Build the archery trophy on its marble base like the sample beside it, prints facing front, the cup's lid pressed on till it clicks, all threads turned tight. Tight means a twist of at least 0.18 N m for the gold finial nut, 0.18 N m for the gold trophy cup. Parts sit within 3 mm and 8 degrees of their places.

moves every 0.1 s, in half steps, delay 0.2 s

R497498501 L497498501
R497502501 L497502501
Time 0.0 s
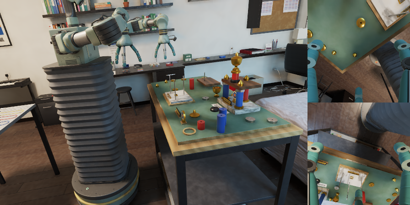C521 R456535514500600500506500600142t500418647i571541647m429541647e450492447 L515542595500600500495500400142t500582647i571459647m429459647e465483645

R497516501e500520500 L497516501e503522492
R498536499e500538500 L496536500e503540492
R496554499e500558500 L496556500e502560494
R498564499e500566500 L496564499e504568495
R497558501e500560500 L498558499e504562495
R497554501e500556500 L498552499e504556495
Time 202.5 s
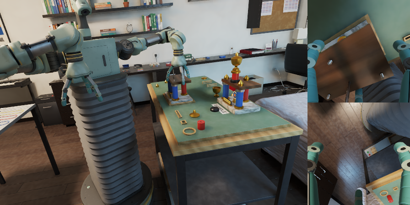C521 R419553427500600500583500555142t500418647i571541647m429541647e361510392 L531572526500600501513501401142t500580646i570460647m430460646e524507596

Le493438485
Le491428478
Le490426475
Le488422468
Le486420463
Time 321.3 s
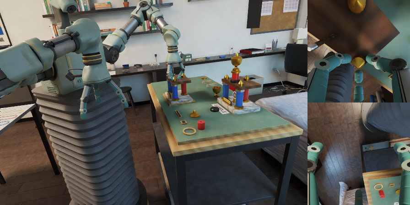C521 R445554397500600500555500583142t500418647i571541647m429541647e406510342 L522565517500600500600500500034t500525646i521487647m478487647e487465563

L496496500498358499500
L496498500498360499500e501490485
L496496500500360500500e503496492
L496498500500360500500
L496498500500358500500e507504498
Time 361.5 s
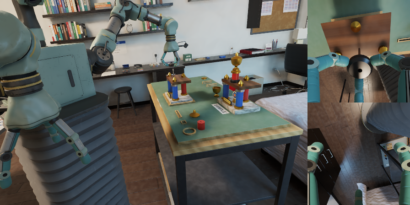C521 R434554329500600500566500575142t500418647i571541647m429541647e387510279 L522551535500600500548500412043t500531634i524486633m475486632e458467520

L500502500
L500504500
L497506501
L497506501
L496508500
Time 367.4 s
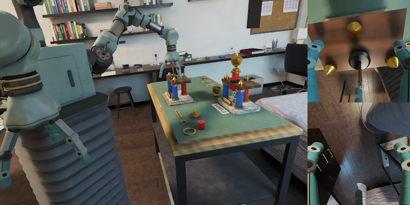C521 R434554329500600500566500575142t500418647i571541647m429541647e387510279 L523565535500600500548500412142t500582647i571459647m429459646e461473523

L499448491t500487500i490506500m510506500
L502420471500504500500i490506500m510506500
L507410447500510500500t500491499i491506499m509506499
L510430414500514500500t500494500i491506500m509505500
L515462390500518500500t500495500i490506500m510506500
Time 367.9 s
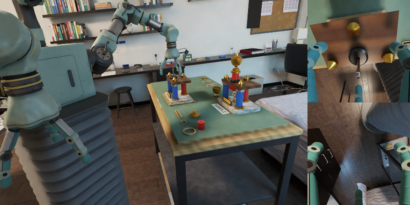C521 R434553329500600500566500575142t500418647i571541647m429541647e387510279 L523557533500600500547500412125t500570647i561464647m439465647e459468520

L518502377498520499500t500495500i489506500m510506500
L521530373498522499500t500494500i490506500m510506500
L520546375498522499500t500493500i490506500m510506500
L520552375498522499500t500492500i490506500m510506500
L518552375498522499500t500492500i490506500m510506500e570524483
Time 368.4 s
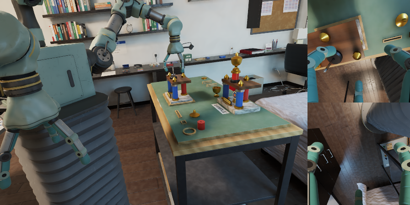C521 R434554329500600500566500575142t500418647i571541647m429541647e387510279 L527554510500600500535500406098t500561647i547473647m453473647e465464515

L518552375498522499500t500491500i489506500m510506500e575530481
L518552375500522500500t500491500i496502500m504502500
L520554375500522500500t500492500i495502500m505502500
L520554375498520499500t500489500i497501500m503502500
L518554375498520499500t500499499i497502499m503502499
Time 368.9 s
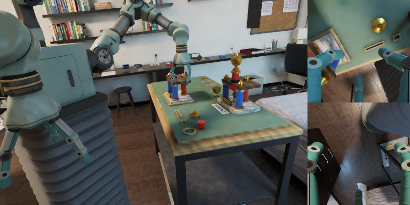C521 R434554329500600500566500575142t500418647i571541647m429541647e387510279 L532565484500600501519501402071t500549647i535480647m465480647e481469510

L518552377499520497500t500496499i492505498m508505498
L518552377499522497500t500495500i499501500m501501500
L518552377499522497500t500494500i497502500m503502500
L519550379498522499500t500498500i503498501m497498501
L518546387498520499500t500498500
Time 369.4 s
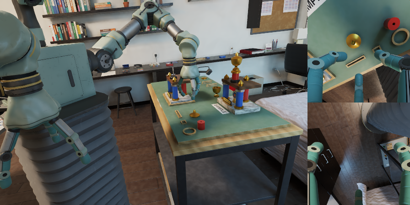C521 R434554329500600500566500575142t500418647i571541647m429541647e387510279 L536577457500600501504501400056t500540646i529483646m470483646e499478498

L516542399498516499500
L511532419498514499500
L508524439498510499500
L502512465
L500504483
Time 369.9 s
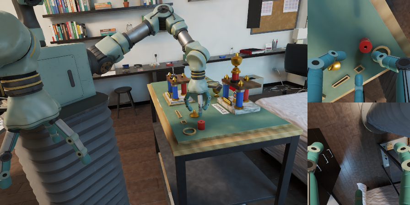C521 R434554329500600500566500575142t500418647i571541647m429541647e387510279 L540587436500600501492501400058t500537647i532482647m468482647e512484482

hold
hold
hold
hold
hold
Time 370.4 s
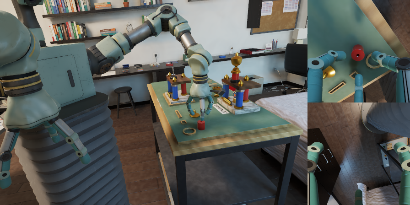C521 R434553329500600500566500575142t500418647i571541647m429541647e387510279 L541588433500600500490500401058t500537647i532482647m468482647e513484480

L497496501
L499496502
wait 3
L497510501t500496500i497502500m504502500
L497526501t500495500i496502500
L499540502t500495500i496502500m504502500
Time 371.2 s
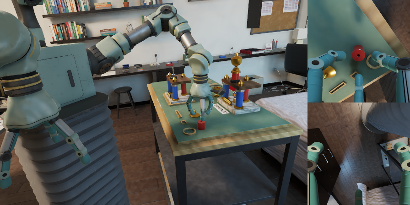C521 R434554329500600500566500575142t500418647i571541647m429541647e387510279 L541588433500600500490500401058t500537647i532482647m468482647e513484480

L500546500t500495500i496502500m504502500
L500542500t500495500i496502500m504502500
L498536499t500495500i496503500m504503500
L497526501t500495500i496503500m504503500
L496516500t500495500i496503500m504503500
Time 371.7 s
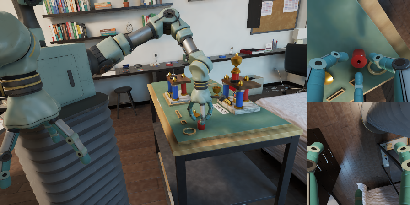C521 R434554329500600500566500575142t500418647i571541647m429541647e387510279 L542597433500600500490500400044t500529646i526485646m474485647e516490477

Lt500495500i496502500m504502500
Lt500495500i496502500m504502500
L498498499t500495500i496502500m504502500
Lt500501500i498501500m501500500
Lt500497499i495503498m505503498
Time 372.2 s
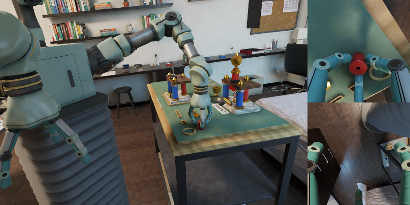C521 R434553329500600500566500575142t500418647i571541647m429541647e387510279 L541600433500600500490500401031t500522647i521488647m479488647e516491477

Lt500493496i490506495m511506495
Lt500488495i486508493m514508493
hold
Lt500490496
L496496500
L495482502
L494460504
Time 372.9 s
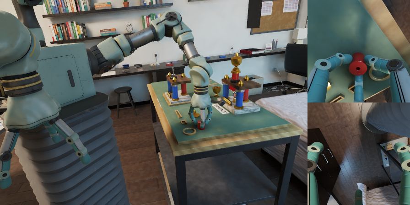C521 R434554329500600500566500575142t500418647i571541647m429541647e387510279 L542600433500600500490500401028t500521646i520489646m480488646e517491476

L494438523
L487426557
L481422591
L476424613500498500500
L475428621
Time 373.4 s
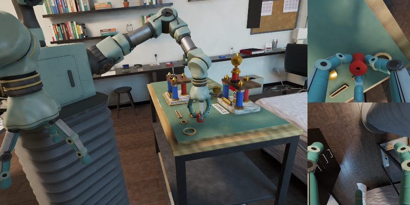C521 R434554329500600500566500575142t500418647i571541647m429541647e387510279 L540589440500600500490500400028t500521646i520489646m480488646e510485487

L474430623502496501500
L474432623e416450567
L473430624502496501500
L473430626502496501500
L475430627
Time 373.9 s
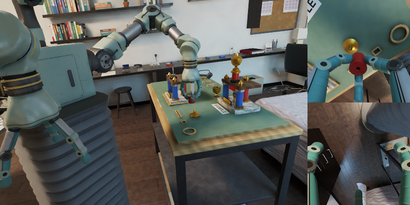C521 R434553329500600500566500575142t500418647i571541647m429541647e387510279 L536575465500600499492499400028t500521646i520489646m480488646e492477506

L475430627502496501500
L475430625
L475430625502496501500
L473430624
L473430624502496501500
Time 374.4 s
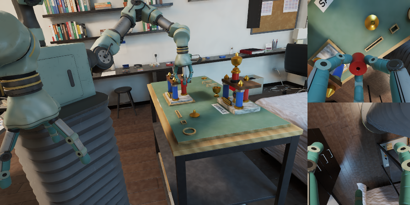C521 R434553329500600500566500575142t500418647i571541647m429541647e387510279 L531561492500600499494499400028t500521646i520489646m480488646e473468514

L474430623
L474430623502496501500
L474432623
L475438619
L476446611502498501500
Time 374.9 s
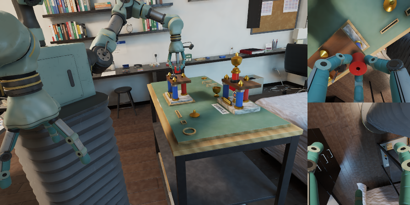C521 R434554329500600500566500575142t500418647i571541647m429541647e387510279 L526547518500600499497499400028t500521646i520489646m480488646e460464517

L480466589
L487496557
L492516527
L497518509
hold
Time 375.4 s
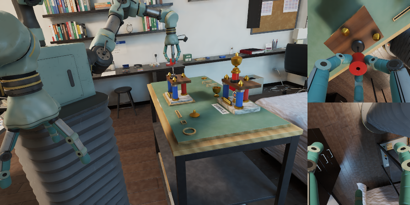C521 R434553329500600500566500575142t500418647i571541647m429541647e387510279 L523543535500600500498500400028t500521646i520489646m480488646e457465519

L496498500501500498500
L496496499
hold
hold
L496500499
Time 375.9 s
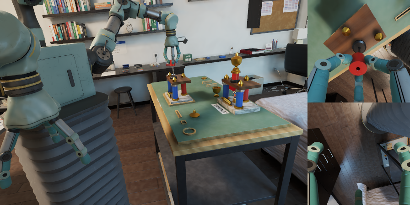C521 R434554329500600500566500575142t500418647i571541647m429541647e387510279 L523544535500600500498500400028t500521646i520489646m480488646e457466520

L497502497
L497506497
L497506497
L496506499
L496506499
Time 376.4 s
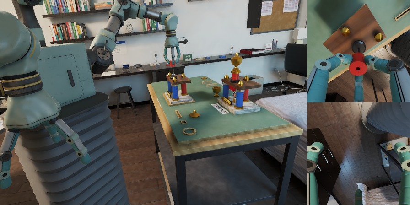C521 R434554329500600500566500575142t500418647i571541647m429541647e387510279 L523545534500600500498500400028t500521646i520489646m480488646e457466520

L496508499
L496508499
L496510499
L497508501
L497510501
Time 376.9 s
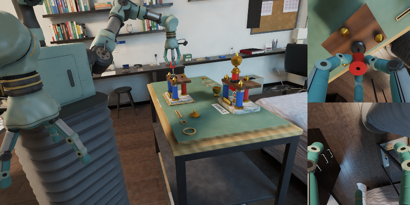C521 R434554329500600500566500575142t500418647i571541647m429541647e387510279 L523547534500600500498500400028t500521646i520489646m480488646e457467520

L497508501
L496506499
hold
hold
hold
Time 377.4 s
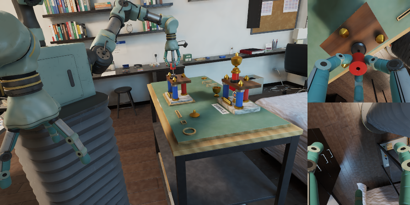C521 R434554329500600500566500575142t500418647i571541647m429541647e387510279 L523549534500600500498500400028t500521646i520489646m480489646e457468521

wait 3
L496496499
hold
hold
L496522499
L496546500i486506494m512508494
L498558499
L497548501
L498532499
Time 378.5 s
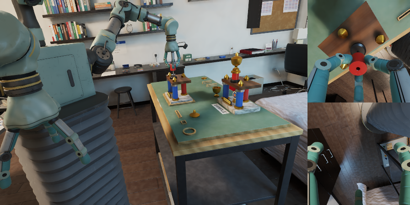C521 R434554329500600500566500575142t500418647i571541647m429541647e387510279 L523554534500600500498500400028t500520646i520488646m480489646e458470523

L496520500
L496510499
hold
Li488508494m514507494
hold
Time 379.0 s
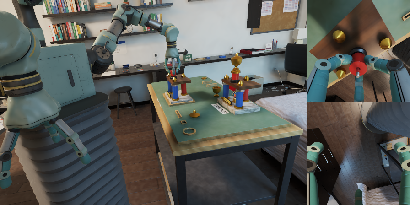C521 R434554329500600500566500575142t500418647i571541647m429541647e387510279 L523560534500600500498500400028t500520646i519488646m479489646e459473524

hold
Lt500495498i493504497m507504497
L496498500t500499500i499500500m500501500
Lt500502500i501499500m498500500
L496496500t500503500i502498500m498499500
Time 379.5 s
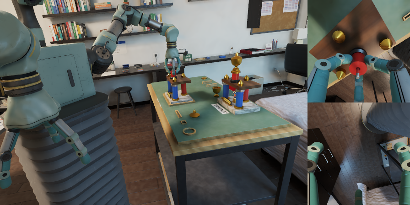C521 R434554329500600500566500575142t500418647i571541647m429541647e387510279 L523561534500600500498500400029t500521646i520488646m479488646e459473524

L498492499t500504500i503498500m497498500
L498486499t500508500i507496500m494496500
L498478499t500508500i506497500m495497500
L496474500i504498500
L496478500m499499500
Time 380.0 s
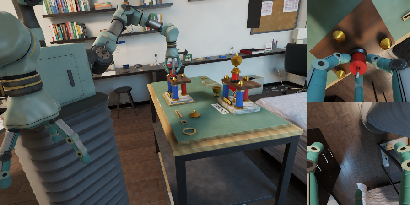C521 R434554329500600500566500575142t500418647i571541647m429541647e387510279 L523559534500600500498500400044t500529646i526485646m474485646e459472523

L496486500
hold
L498496499
hold
hold
Lt500503501i503499501m498498501
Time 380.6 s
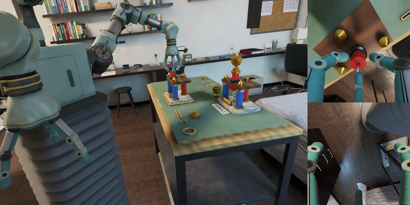C521 R434554329500600500566500575142t500418647i571541647m429541647e387510279 L523557534500600500498500400047t500532646i527484646m473484646e458471523

Lt500515504i513493504m487492504
Lt500533504i528484504m472484504
Lt500541501i538478500m462478500
Lt500537496i533481496m467481496
Lt500521496
Lt500510497i509495497
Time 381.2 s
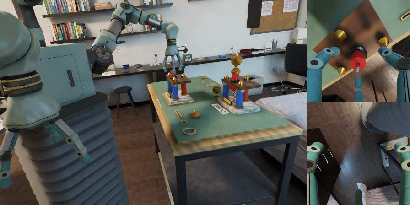C521 R434554329500600500566500575142t500418647i571541647m429541647e387510279 L523557534500600500498500400117t500567650i557467651m443467651e458471523

Lt500503499
hold
hold
L496482500t500487500i492504500m508504500
L496464500i489506500m511506500
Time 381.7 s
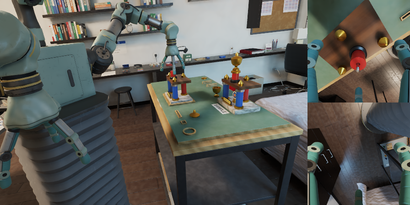C521 R434554329500600500566500575142t500418647i571541647m429541647e387510279 L523557534500600500498500400142t500582647i571459646m429459646e458471523

L497442501t500488500i490506500m510506500
L496432499t500493500i491506500m509506500
L496430499t500494500i490506500m510506500
L496438499i490506500m510506500
L498458499t500495500i490505500m510506500
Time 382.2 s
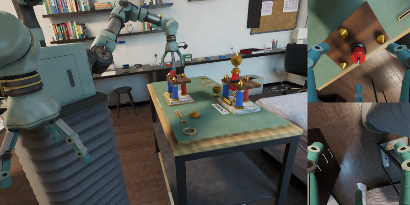C521 R434554329500600500566500575142t500418647i571541647m429541647e387510279 L523548534500600500498500400118t500567647i558467647m442467647e457466520

Lt500494500i490505500m510506500
Lt500493500i490506500m510506500
Lt500492500i492505500m504502500
Lt500491500i496503500m504502500
L496496500t500491500i497502500m503502500
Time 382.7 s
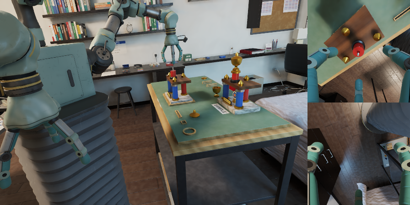C521 R434554329500600500566500575142t500418647i571541647m429541647e387510279 L523542534500600500498500400089t500558647i543475647m457475647e456464519

Lt500492500
Lt500500499i494503499m506504499
Lt500497500i499500500m501500500
B499501499
Lt500497500i502499500 B495504497
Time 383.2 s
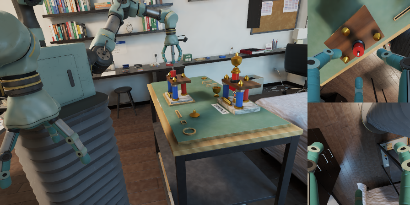C521 R434554329500600500566500575142t500418647i571541647m429541647e387510279 L523542534500600500498500400075t500549647i538478646m462478646e456464519

B490509494
B484514490
L495500507 B478519487
B472523483
B468528480
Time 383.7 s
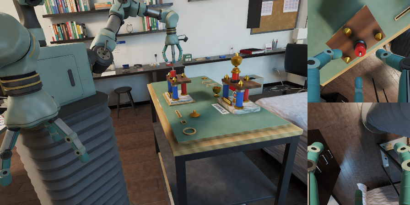C521 R432554333500600500567500574142t500418647i571541647m429541647e383510287 L525541537500600500496500400075t500546647i539477647m461477647e458464525

B464532477
B459536475
B455539472
B452543470
B449546468
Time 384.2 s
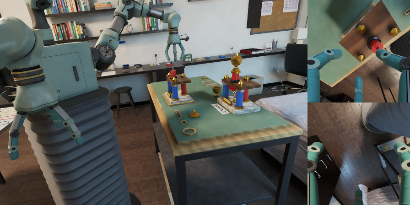C521 R422554354500600500573500569142t500418647i571541647m429541647e369510313 L530542550500600500488500401075t500546647i539477646m461477647e463464544

B446548466
B444549465
B443551464
B442552463
B441553463
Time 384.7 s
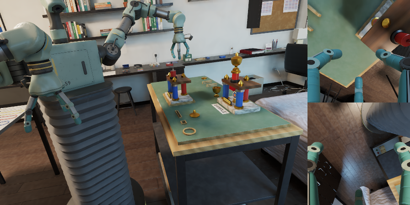C521 R411553386500600500580500560142t500418647i571541647m429541647e354510352 L541542568500600500477500403075t500546647i539477646m461477647e474464570

B441553463
B442552464
B443551464
B445549466
B447547467
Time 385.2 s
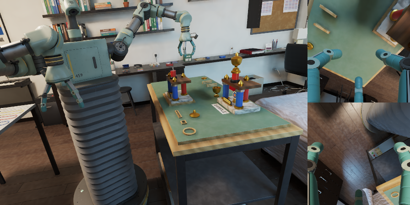C521 R404553423500600500587500549142t500418647i571541647m429541647e342510396 L556542587500600500465500407075t500546647i539477646m461477647e490464597

B450544468
B453541470
B457538473
B461535476
B465531478
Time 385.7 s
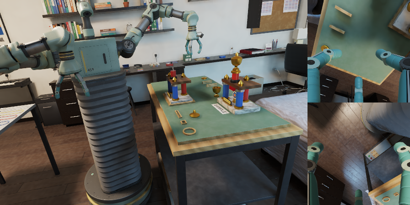C521 R401553456500600500592500539142t500418647i571541647m429541647e337510435 L571542601500600500454500411075t500546647i539477646m461477647e505464618

B470526481
B475521485
B481516488
B486512491
B492507495
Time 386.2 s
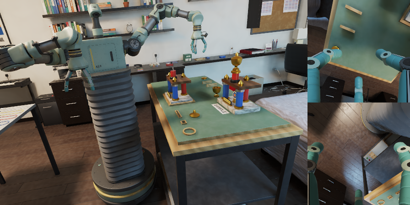C521 R401553476500600500595500533142t500418647i571541647m429541647e335510457 L580542610500600500448500414075t500546647i539477646m461477647e515464629

hold
hold
hold
hold
hold
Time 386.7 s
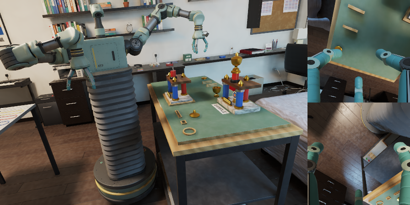C521 R401554479500600500595500531142t500418647i571541647m429541647e335510460 L582542610500600500447500415075t500546647i539477646m461477647e517464631

hold
hold
hold
hold
hold
